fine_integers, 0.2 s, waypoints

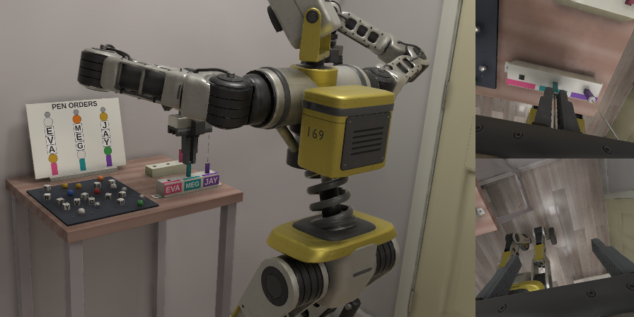R 278 -276 271, 0 0 -100, 0 -100 0, 110. L 373 94 84, 0 0 -100, 4 -100 0, 9. Base. Camera -796 860 501, 75 -60 -28, -61 -79 6
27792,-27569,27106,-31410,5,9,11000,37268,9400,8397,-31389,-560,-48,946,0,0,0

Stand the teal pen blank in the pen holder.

27789,-27563,27107,-31412,1,15,11000,37268,9380,7355,-31401,-566,-72,46,-1,0,1
